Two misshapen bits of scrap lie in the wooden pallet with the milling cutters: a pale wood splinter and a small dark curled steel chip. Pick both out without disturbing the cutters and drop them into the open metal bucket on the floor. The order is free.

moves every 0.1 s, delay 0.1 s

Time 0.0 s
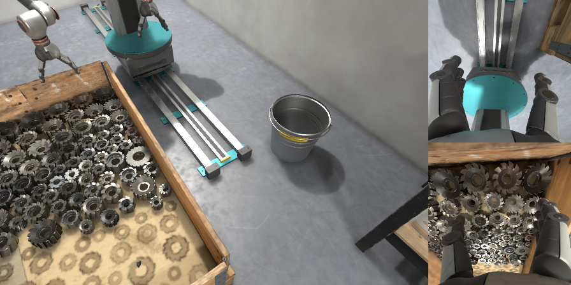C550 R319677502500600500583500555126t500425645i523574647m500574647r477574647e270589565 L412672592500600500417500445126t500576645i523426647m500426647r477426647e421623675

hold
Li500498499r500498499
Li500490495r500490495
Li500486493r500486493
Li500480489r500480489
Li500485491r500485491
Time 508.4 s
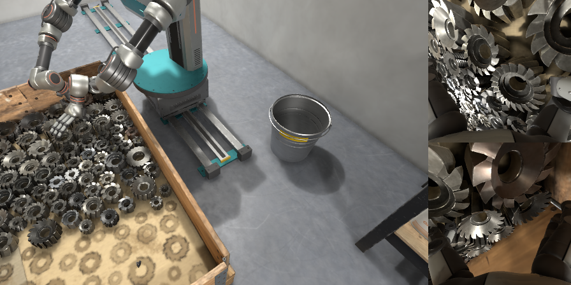C550 R336725506536587534501464593126t500398625i523600630m500598633r477600630e309643563 L329730462472586458541550576126t500602625i523398629m500398629r477400630e410639447

hold
hold
hold
L499502500501500500500t500499501
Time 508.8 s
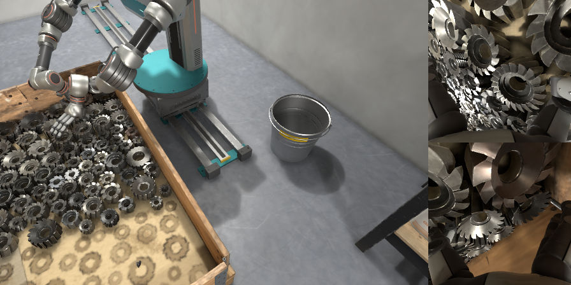C550 R336725506536587534501464593126t500398625i523600630m500598633r477600630e309643563 L329730462472586458541550576126t500603624i523398629m500398629r477400630e410639447

L499503500502500499500
L500504499502500498500
L500504499503500498500
L500504499503500499500t500498501
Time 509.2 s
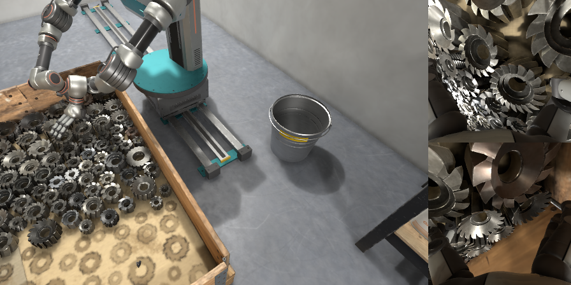C550 R336725506536587534501464593126t500398625i523600630m500598633r477600630e309643563 L329731461474589463542545578126t500603625i523398629m500398629r477400630e410639447

L500504499502501499500t500498500
Lt500499500
L500501499500500500500
L500500499
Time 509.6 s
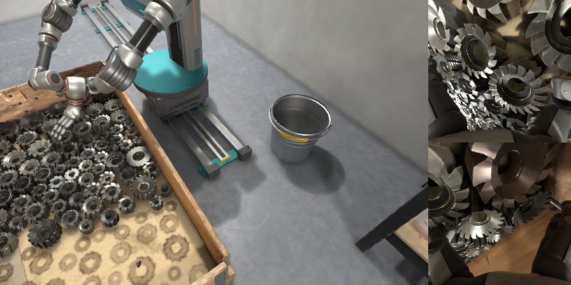C550 R336725506536587534501464593126t500398625i523600630m500598633r477600630e309643563 L329732461475590465543542579126t500602625i523398629m500398629r477400630e410639447

L500499499
L500498500e498496499
L500498500
L501500500501499499500t500501500
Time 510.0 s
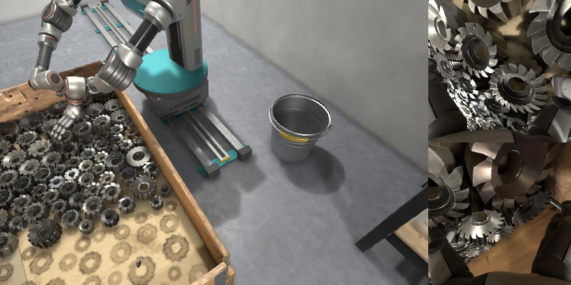C550 R335725506536587534501464593126t500398625i523600630m500598633r477600630e309643563 L329731461475590465543543579126t500602625i523398629m500398629r477400630e410638447

L504502499503497498500
L505502500503497498500
L505503500503498499500
L505503500504498500500
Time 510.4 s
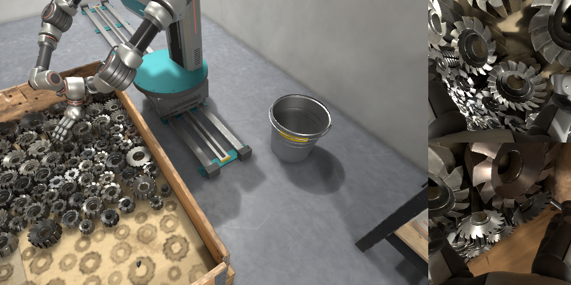C550 R336725506536587534501464593126t500398625i523600630m500598633r477600630e309643563 L331732461478592468541538583126t500603625i523398629m500398629r477400630e410638446

L505503500504498501500
hold
L501501499
hold
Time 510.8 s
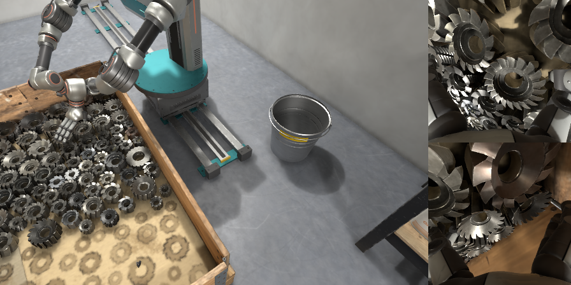C550 R336725506536587534501464593126t500398625i523600630m500598633r477600630e309643563 L332733461478593471540536585126t500603625i523398629m500398629r477400630e412638445

hold
hold
R503503500501502500500
R506505500501503500500 L500501500
R507506499501503500500
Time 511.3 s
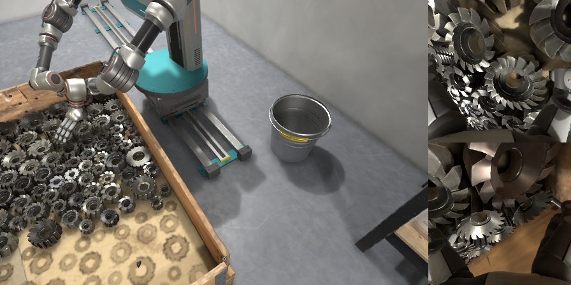C550 R337726506537587534503463593126t500398625i523600630m500598633r477600630e310643563 L332733461478593471540536585126t500603625i523398629m500398629r477400630e412638445

R507506498501504500500 L500501501
R508507498501504500500
R508507498501503500500 L500501500
R507506499502503499500
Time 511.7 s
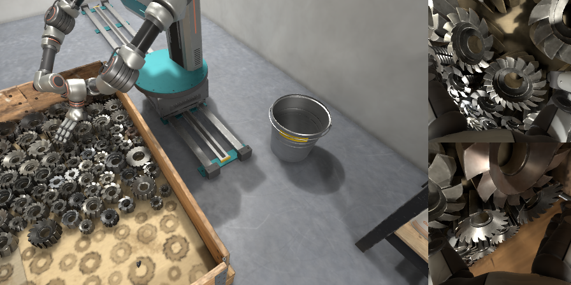C550 R340729506538586533507461592126t500398625i523600630m500598633r477600630e312645562 L332733461478593471540536585126t500603625i523398629m500398629r477400630e412639445

R505505499502504499500
R503505499
R502504499
hold
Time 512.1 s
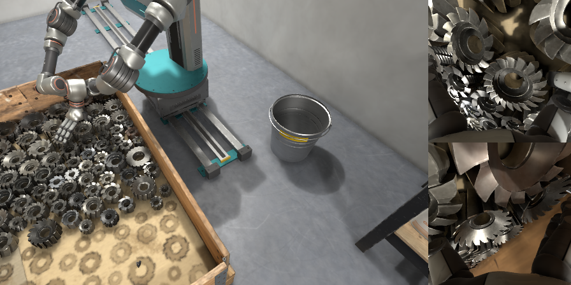C550 R342731505541585533511459591126t500398625i523600630m500598633r477600630e314647561 L332734461478593471540536585126t500603625i523398629m500398629r477400630e412639445

R500501500
R500501500
hold
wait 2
R500501501 L501501500
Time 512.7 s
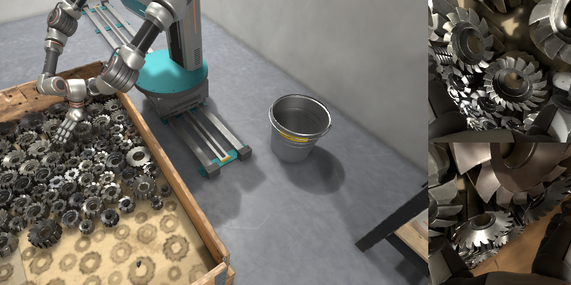C550 R342732505541585533511460591126t500398625i523600630m500598633r477600630e315647561 L332734461478593471540536585126t500603625i523398629m500398629r477400630e412639445

hold
R500501500 L500501500
hold
L500501500
hold
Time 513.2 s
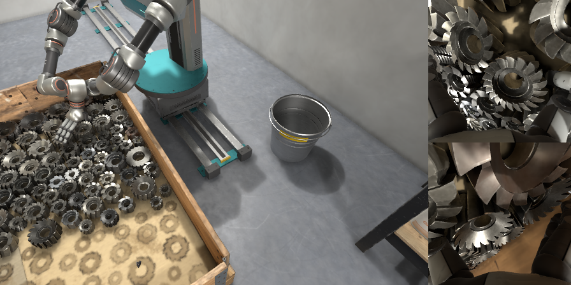C550 R342732505541585533511460591126t500398625i523600630m500598633r477600630e315647561 L332734461478593471540536585126t500603625i523398629m500398629r477400630e412639445

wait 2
R500501500 L501500500t500499500
hold
L500501500
hold
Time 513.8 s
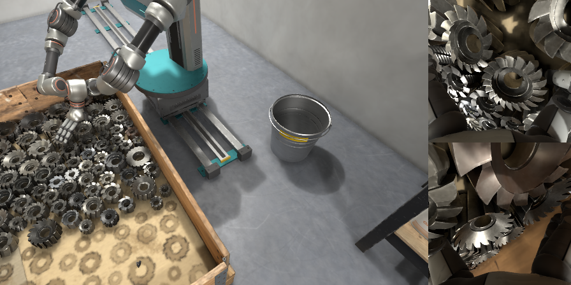C550 R342732505541585533511460591126t500397625i523600630m500598633r477600630e315647561 L332734461478593471540536585126t500602625i523398629m500398629r477400630e413639445

L500501500
hold
hold
Lt500501500
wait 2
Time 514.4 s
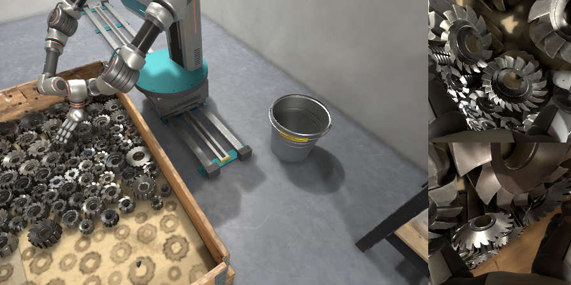C550 R342732505541585533511460591126t500397625i523600630m500598633r477600630e315647561 L332734461478593471540535585126t500602625i523398629m500398629r477400630e413639445

hold
R500501500 L501500500
hold
L501501500
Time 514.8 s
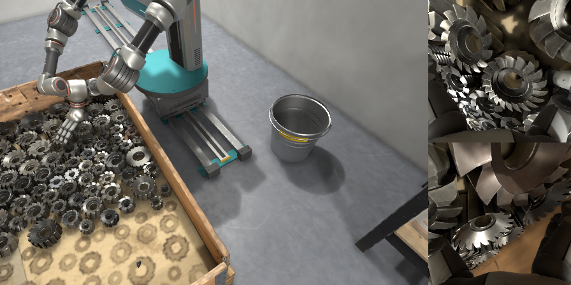C550 R342732505541585533511460591126t500397625i523600630m500598633r477600630e315647561 L333734461478593471540536585126t500603624i523398629m500398629r477400630e413639445

hold
Lt500499501
hold
L500500500500500500500
R500501500 Lt500499500
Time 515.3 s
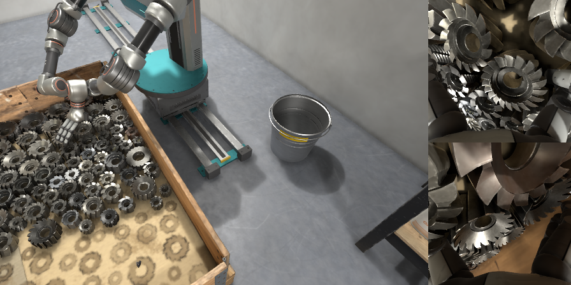C550 R342732505541585533511460591126t500397625i523600630m500598633r477600630e315647561 L333734461478593471539535585126t500603625i523398629m500398629r477400630e413639445

hold
Lt500499500
hold
hold
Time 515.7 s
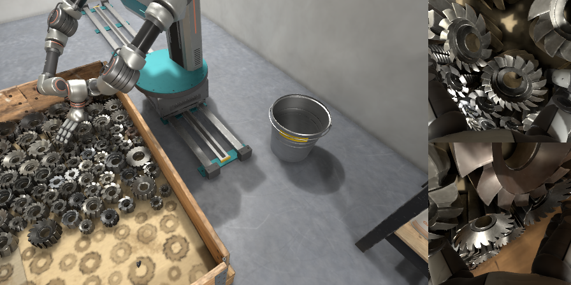C550 R342733505540585533511460591126t500397625i523600630m500598633r477600630e315647561 L333734461478593471539535585126t500602625i523398629m500398629r477400630e413639445

Rt500500501
Rt500500501
Rt500500501
R499500499 Lt500501500
Rt500501500
